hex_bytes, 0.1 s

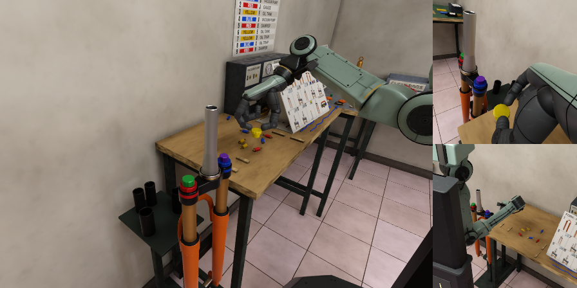R 122 280 600, -3 93 -36, -100 -2 2, 12, tips 22 34 129, 24 76 131, 8 54 76, -13 51 67. Base. Camera 622, 2 48 88, 100 -3 0

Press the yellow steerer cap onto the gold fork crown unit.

8DE88D766800800800FFF800800800800800800800800800800800800800800800
